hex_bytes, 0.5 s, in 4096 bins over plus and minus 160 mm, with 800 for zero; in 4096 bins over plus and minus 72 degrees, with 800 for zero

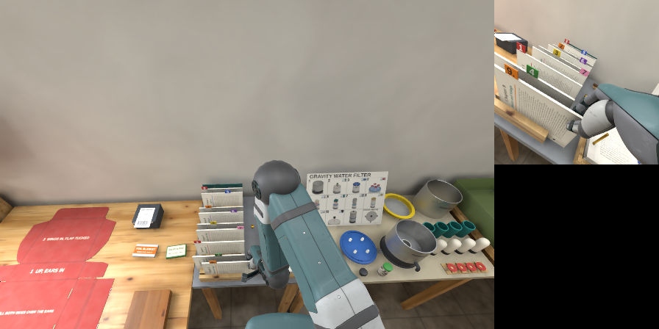R 11 893 348, -29 96 -1, -4 0 100, 1, tips 15 39 124, 21 55 125, 4 55 125. Base. Camera 1028, 0 70 72, 100 0 0

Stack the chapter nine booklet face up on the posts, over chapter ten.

8A98115DA800800800FFF8018137FD7F87E780080D7EC7FC800800800
